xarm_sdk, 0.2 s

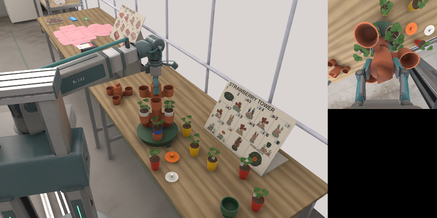R 283 -504 999, 0 0 -100, -99 11 0, 51. Base. Camera -874 -339 1729, 79 -14 -59, -18 -98 -2
arm.set_servo_cartesian([283.3, -503.5, 999.3, -179.8, 0.1, -96.1])
arm.set_gripper_position(452)
base.move(0.0, 0.0, 0.0)

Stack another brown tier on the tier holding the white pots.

arm.set_servo_cartesian([283.7, -503.2, 992.3, -179.8, 0.1, -96.1])
arm.set_gripper_position(366)
base.move(-0.2, -0.1, 0.0)
